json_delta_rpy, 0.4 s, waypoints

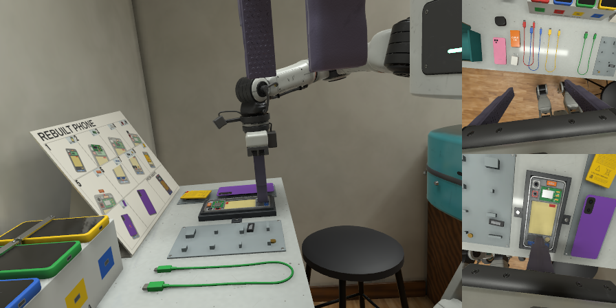R 322 -418 32, 0 -1 -100, -23 -97 1, 0. L 420 128 325, 0 0 -100, 0 -100 0, 128. Camera 494 345 313, -13 -97 -21, -98 16 -11

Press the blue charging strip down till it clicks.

{"right": {"position": {"x": 13.9, "y": 26.9, "z": 21.7}, "rotation": {"roll": 0.6, "pitch": 0.2, "yaw": -1.0}, "grip": 0.31}, "left": {"position": {"x": 1.6, "y": -1.2, "z": 0.1}, "rotation": {"roll": 0.1, "pitch": 0.1, "yaw": 0.1}}}
